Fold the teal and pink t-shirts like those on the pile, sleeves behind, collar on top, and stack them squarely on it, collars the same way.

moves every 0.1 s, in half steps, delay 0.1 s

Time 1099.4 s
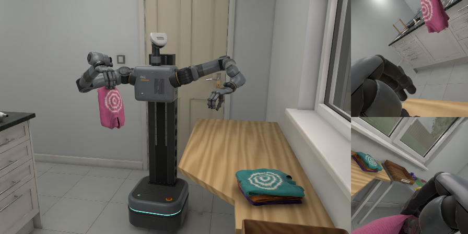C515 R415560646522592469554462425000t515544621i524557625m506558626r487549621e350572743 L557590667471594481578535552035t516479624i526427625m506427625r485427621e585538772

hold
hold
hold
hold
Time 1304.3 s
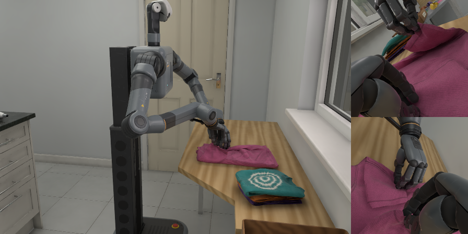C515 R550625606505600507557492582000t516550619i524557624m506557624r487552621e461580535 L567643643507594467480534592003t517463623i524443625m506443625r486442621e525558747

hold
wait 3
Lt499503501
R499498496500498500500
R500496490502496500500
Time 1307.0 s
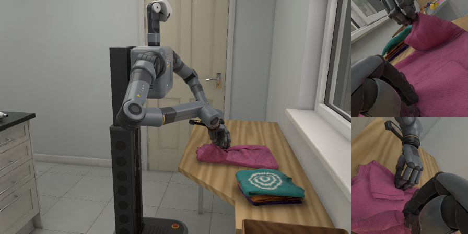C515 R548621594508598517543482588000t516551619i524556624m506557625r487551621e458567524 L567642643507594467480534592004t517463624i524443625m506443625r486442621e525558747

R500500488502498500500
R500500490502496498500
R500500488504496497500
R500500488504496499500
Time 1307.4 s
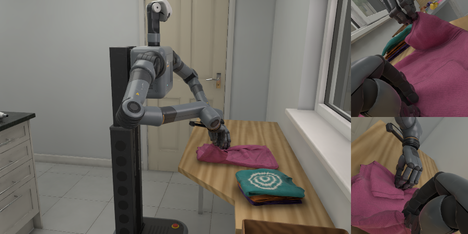C515 R548621592509598519541479589000t516551619i524556624m506557625r487551621e458565523 L567642643507594467480534592004t517463624i524443625m506443625r486442621e525558747

R498500488
R500500488502496500500
R500502488504496499500
R500502488504498499500
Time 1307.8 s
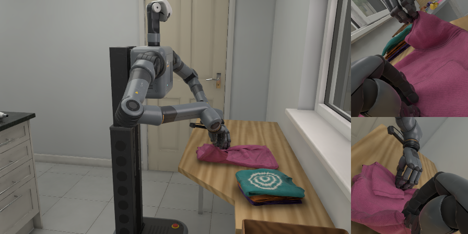C515 R548621589509597521538477589000t516551619i524556624m506557625r487551621e457564522 L567642643507594467480534592004t517463623i524443625m506443625r486442621e525558747

R500500488504498497500m500486493 Lt499504501
R500500488504496497500
R500500490
R502502487502498500500
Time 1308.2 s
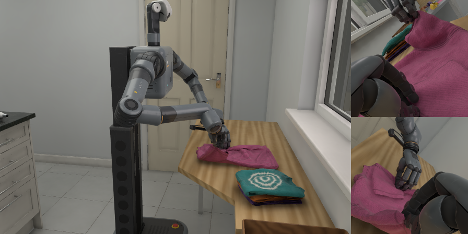C515 R548621587510597524536474590000t516551619i524556624m506557625r487551621e456563522 L567643643507594467480534592003t517463623i524443625m506443625r486442621e525558747

R500502488504496499500
R500502488504496499500
R500500488504498499500r500499500
R500500490504498499500 Lt500504501
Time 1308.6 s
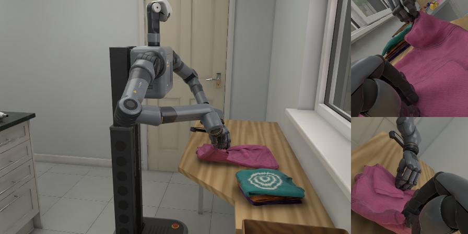C515 R548621584510596527534472590000t516552618i524556624m506557625r487551621e456563522 L567643643507594467480534592003t517463623i524443625m506443625r486442621e525558747

R500502490504496499500i498478489
R502502487
R502502487502498500500
R500504488504496499500
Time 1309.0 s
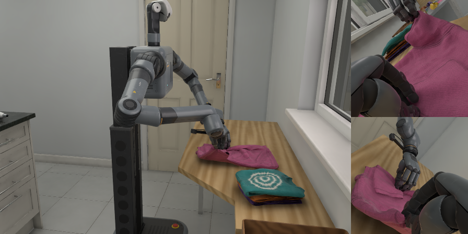C515 R548621582510595529532469590000t516552618i524556624m506557625r487550621e456563523 L567643643507594467480534592003t517463623i524443625m506443625r486442621e525558747

R500504488504496499500
R500502488504498497500
R500502488504498497500
R500502488504498499500
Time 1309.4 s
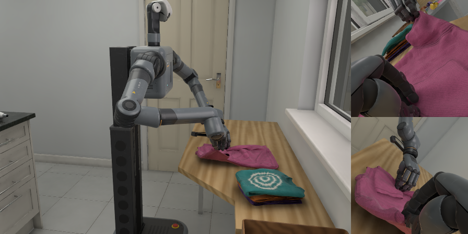C515 R548621579511594532530466589000t516552618i524556624m506557626r487550621e455564523 L567643643507594467480534592003t517463623i524443625m506443625r486442621e525558747

R502502487504498499500
R502504487504496499500
R500502490
R499502494502498500500
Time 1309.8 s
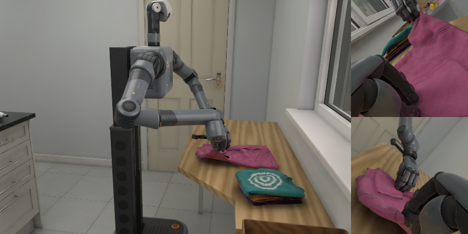C515 R548622577510593535527463589000t516552618i524556624m506557626r487550621e455565524 L567643643507594467480534592003t517463623i524443625m506443625r486442621e525558747

R500502498
hold
hold
hold
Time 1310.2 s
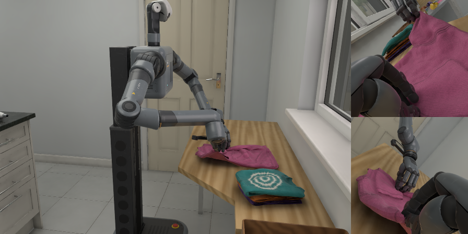C515 R548622576510593536527462589000t516553618i524556625m506557626r487550621e456565524 L567643643507594467480534592003t517463623i524443625m506443625r486442621e525558747

hold
hold
hold
hold
hold
hold
hold
hold
hold
hold
hold
hold
hold
Lt499504501
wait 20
Lt500504502
hold
hold
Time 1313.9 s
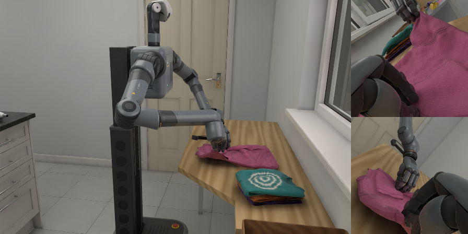C515 R548622576510593536527462589000t516553618i524556625m506557626r487550621e456565524 L567643643507594467480534592003t517463624i524443625m506443625r486442621e525558747

Lt500504501
hold
hold
L500506502t500505500
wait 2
R501502496
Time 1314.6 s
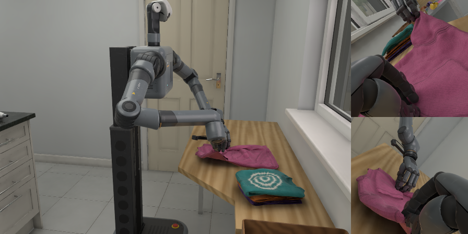C515 R548622576510593536527462589000t516553618i524557625m506557626r487550621e456565524 L567642643507594467480534592003t517463624i524443625m506443625r486442621e525558747

R500502490502500500500 L498506502t499505501
R500504488
R500504488502500500500
R500504490502498498500
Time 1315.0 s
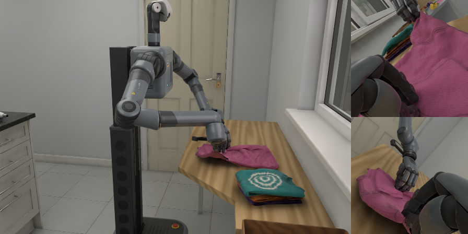C515 R548623575511592537527462588000t516553618i524557625m506557626r487550621e455565524 L567643643507594467480534592003t517463623i524443625m506443625r486442621e525558747

R500504490502498498500
R500504490502500500500 L500508502
R499502494
L500506502
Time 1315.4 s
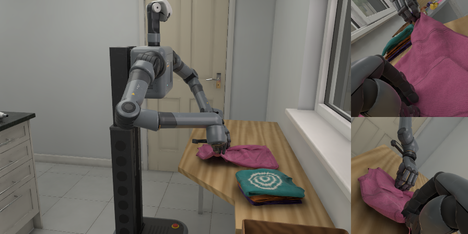C515 R548623572511592538526460588000t516553618i524557625m506557625r487550621e455566525 L567643643507594467480534592003t517463623i524443625m506443625r486442621e525558747

hold
R502500500
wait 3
L498500502
L501496504i500499500m500499500
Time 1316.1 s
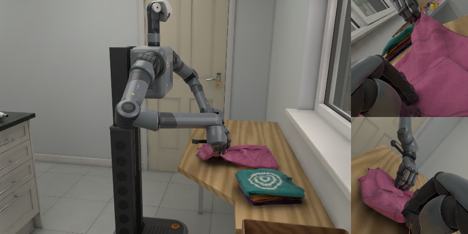C515 R548623572511592539526460588000t516553618i524557625m506557625r487550621e455566525 L567643643507594467480534592003t517463623i524443625m506443625r486442621e525558747

L501490504
L501484504t499504501i500499500r500499500
L500482502502500502500t500502501i500499500m500499500
L500480502t500499500i500498500m500498500r500498500
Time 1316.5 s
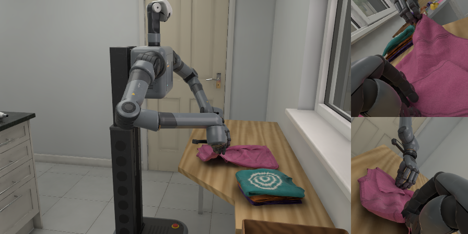C515 R548623572511592539526460588000t516553618i524557625m506557625r487550621e455566525 L567641644507594467480534592009t516468624i524442625m506442625r486442621e525557748

L498482500504502501500t501498499
L495486497506502501500i500498500m500498500r500498500
L490486488511500502500t500502499i500496500m500497500r500496500
L480486481515498504500t500502500i500498500m500498500r500498500
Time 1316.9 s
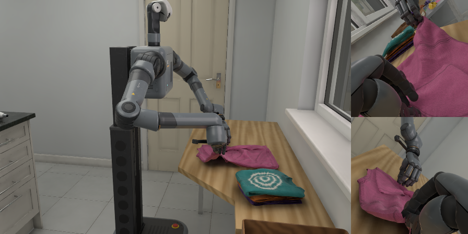C515 R548623572511592539526460588000t516553618i524557625m506557625r487550621e455566525 L566637644506595470480530593009t517466624i525441624m506440625r486440621e523556749

L476488478519498503500t500506500i501494500m500494500r499494500
L473490472519498503500t500502500i500498500m500497500r500498500
L475494474519498503500t500505500i501495500m500495500r500495500
L477498475517500503500t500502500i500498500m500498500r500498500
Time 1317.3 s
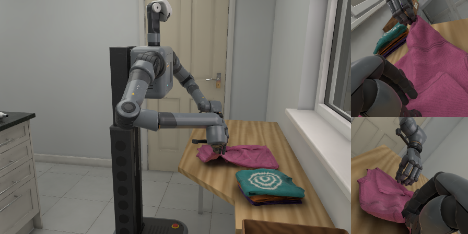C515 R548623572511592539526460588000t516553618i524557625m506557625r487550621e455566525 L561634639503598483478517596018t517471624i525436624m506435625r486435621e519565747

L478500477515500504500t500505500i500496500m500496500r500496500
L478502479513500504500t500502500i500498500m500498500r500498500
L480504481513502502500t500503500i500497500m500497500r500497500
L483506483511502502500t500502500
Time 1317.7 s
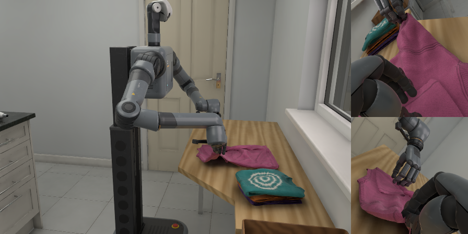C515 R548623572511592539526460588000t516553618i524557625m506557625r487550621e455566525 L556635635501600495477505597025t517474624i525432624m506432625r486432621e519570742

L485508484511500502500
L487508486508500501500i500499500
L490506488506500501500
L490506492504500501500
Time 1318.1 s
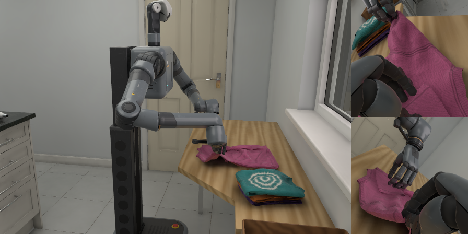C515 R548623572511592539526460588000t516553618i524557625m506557625r487550621e455566525 L553636631499600502478497597029t517476624i526430624m506430625r485430621e521574737

L495504495
L498500498502500500500
hold
hold
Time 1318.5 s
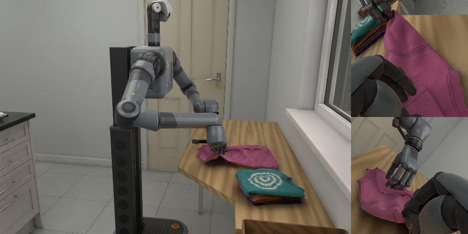C515 R548623572511592539526460588000t516553618i524557625m506557625r487550621e455566525 L552637630499600505477495597029t517476624i526430625m506430625r485430621e521575735

hold
hold
hold
L498502500
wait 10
Rt506523486
hold
hold
hold
Rm500486493
L502500498
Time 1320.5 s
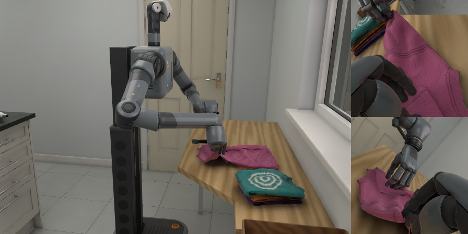C515 R548623572511592539526460588000t516553618i524557625m506557625r487550621e455566525 L552637630499600505477495597029t517476624i526430625m506430625r485430621e521575735

L503500493
L504500489
L505502485
L507504484
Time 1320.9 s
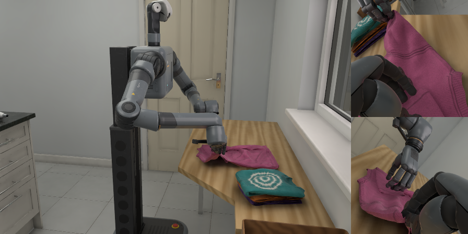C515 R548623572511592539526460588000t516553618i524557625m506556625r487550621e455566525 L553637628499600505477495597029t517476624i526430625m506430625r485430621e522576734

L507504484
L506506489
L503510491
L501512494
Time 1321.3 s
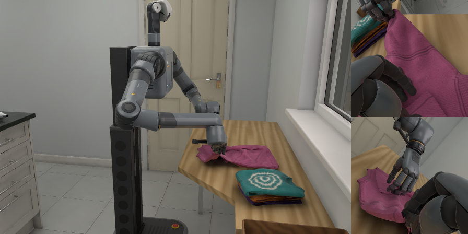C515 R548624572511592539526460588000t516553618i524557625m506556625r487550621e455566525 L554639625499600505477495597029t517476624i526430625m506430625r485430621e524577731

L501512496
L502510500
hold
hold
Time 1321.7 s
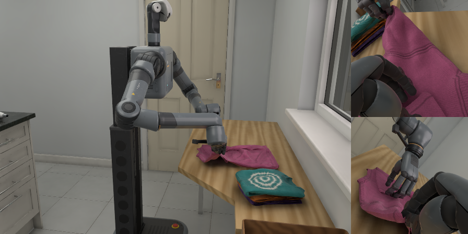C515 R548623572511592539526460588000t516553618i524557625m506556625r487550621e455566525 L555641625499600505477495597029t517476624i526430625m506430625r485430621e524578730

hold
hold
L500502500
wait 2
L498502500
hold
